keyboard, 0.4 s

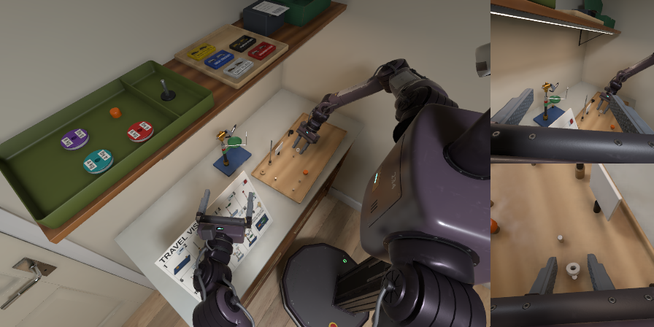R 234 963 773, -46 82 -35, -60 0 80, 43. L -71 567 297, 12 8 99, 99 -3 -12, 110. Base. Camera 988, -4 81 58, 100 5 0

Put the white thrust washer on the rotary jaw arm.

R> f1 s1 x40
